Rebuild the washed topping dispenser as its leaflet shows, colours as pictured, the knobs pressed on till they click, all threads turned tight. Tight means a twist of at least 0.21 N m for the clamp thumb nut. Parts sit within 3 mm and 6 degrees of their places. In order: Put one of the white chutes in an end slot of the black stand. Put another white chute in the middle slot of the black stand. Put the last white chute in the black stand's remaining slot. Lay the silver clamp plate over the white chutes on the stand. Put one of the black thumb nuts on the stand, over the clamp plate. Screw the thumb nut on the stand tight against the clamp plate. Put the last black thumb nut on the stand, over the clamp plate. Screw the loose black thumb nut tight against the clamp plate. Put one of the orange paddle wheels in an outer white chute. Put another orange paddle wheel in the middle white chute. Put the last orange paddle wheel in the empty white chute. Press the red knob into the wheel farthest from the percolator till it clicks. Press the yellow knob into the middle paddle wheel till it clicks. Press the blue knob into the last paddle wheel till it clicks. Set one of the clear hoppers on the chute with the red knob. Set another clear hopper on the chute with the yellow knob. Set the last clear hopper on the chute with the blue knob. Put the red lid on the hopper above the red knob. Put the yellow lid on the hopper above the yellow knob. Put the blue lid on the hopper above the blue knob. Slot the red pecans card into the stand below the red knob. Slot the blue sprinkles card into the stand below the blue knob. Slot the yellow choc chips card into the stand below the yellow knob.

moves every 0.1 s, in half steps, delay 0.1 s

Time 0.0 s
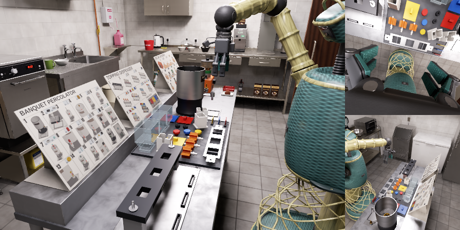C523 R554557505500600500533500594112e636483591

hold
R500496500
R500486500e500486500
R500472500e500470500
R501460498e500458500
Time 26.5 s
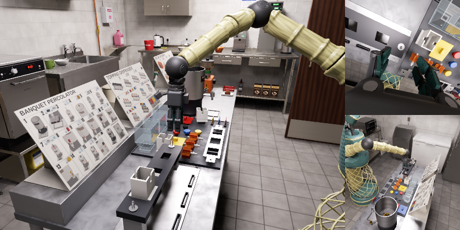C523 R506603475499600499517501598066e598496536

R538516602502496499500e547506571
R538516602502496499500e549508571
R538518602501494498500e549510570
R538518602e552510566
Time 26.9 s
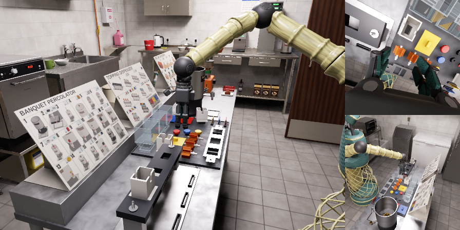C523 R514607497500600500514500599066e609498552

R538516604500496500500e555512565
R537516601502496501500e556514561
R537516601502496501500e554516558
R539518600501496498500e555520557
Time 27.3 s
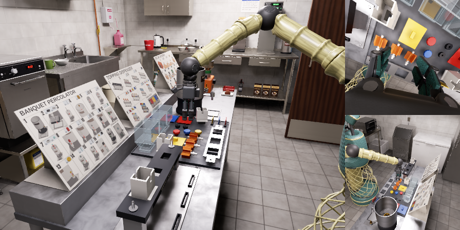C523 R522611520499600500511500599066e621501566

R539516600501494498500e556520555
R538516602e559520551
R537514601502496501500e557522549
R537516601502496501500e558526547
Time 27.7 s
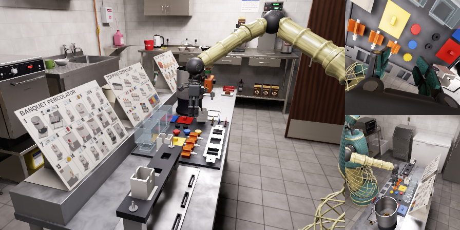C523 R531614542500600500507500600066e634506578

R537516599500496500500e557526543
R538518602501496498500e555526540
R539516600502494499500e554526538
R536516595e551526533
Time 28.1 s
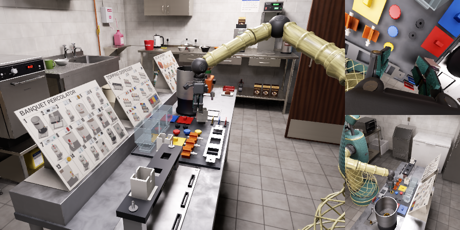C523 R539618564500600500503500600066e646512587

R532514588502496501500e548528530
R527510576500496500500e539522523
R524510563e531516517
R518508547
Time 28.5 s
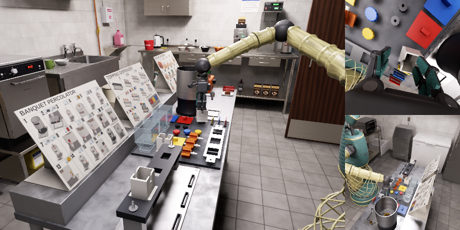C523 R545621581500600499501501600066e655517592

R512504530502498501500
R507502519
R506500510
hold
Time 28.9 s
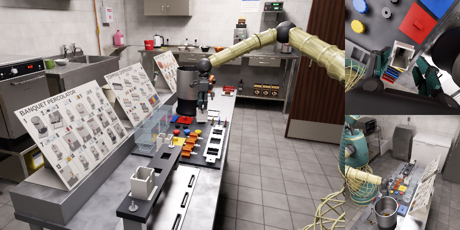C523 R547622586500600500500500600066e658518594

hold
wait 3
R499498498
hold
hold
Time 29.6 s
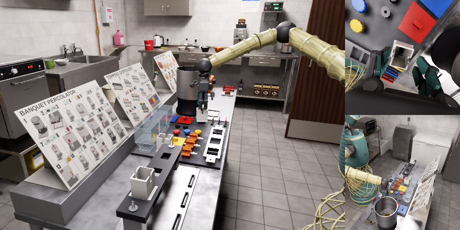C523 R547622586500600500500500600066e658518594

R501500498
hold
R501502498
R502516494
R502530492
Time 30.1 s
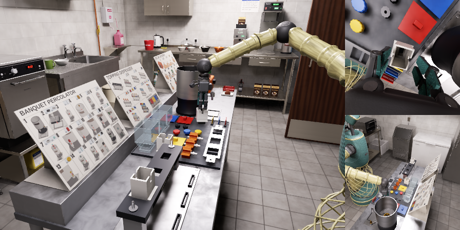C523 R547623586500600500500500600066e657519593

R502538494
R501534498e489518503
R501524498500500500500
R501516498
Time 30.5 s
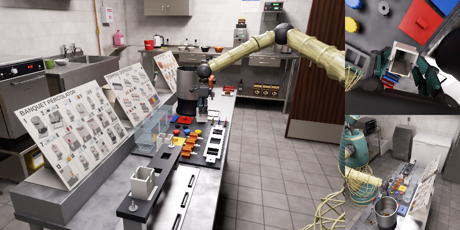C523 R547631585500600500500500600066e655521594

R501506498
hold
R501498498500500500474
hold
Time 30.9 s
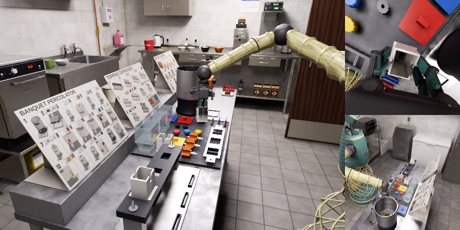C523 R547632585500600500500500600065e655522594

hold
hold
R500500500
hold
hold
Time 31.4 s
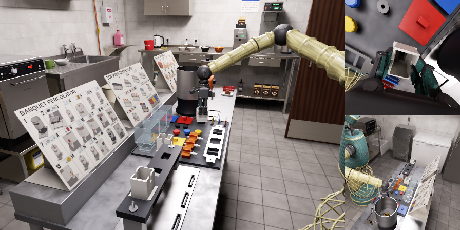C523 R547632585500600500500500600051e655522594

R499486496
R498472493
R493456481500496500500
R490446468500494500500
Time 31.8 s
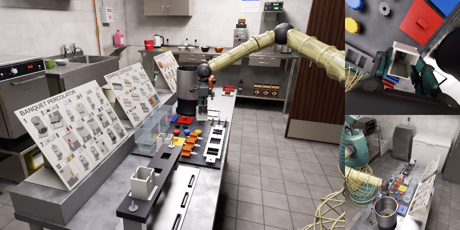C523 R547628584500600500500500600051e656520594

R484440454501490498500e492478490
R477438440501486498500
R471448424500484500500
R466458412500482500500
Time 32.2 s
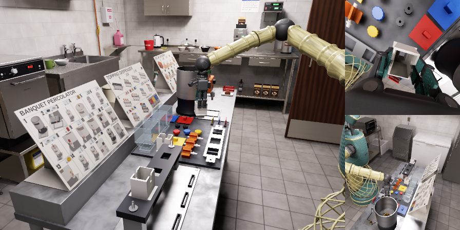C523 R542615571500600500490500599051e652513590

R464468403500480500500e454476471
R461474400500478500500e450482470
R463480401498476499500e447482467
R463480399498476499500e444480462
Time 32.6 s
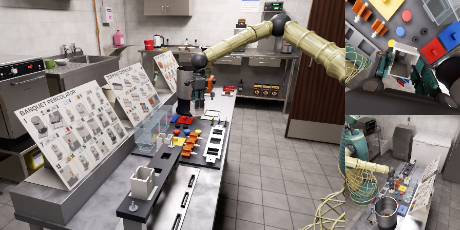C523 R534609551501600500474500596051e641508582

R462480398499478502500e445480460
R462480398499478502500e445482458
R463480399498476499500e445486458
R463480401498476499500e444488456
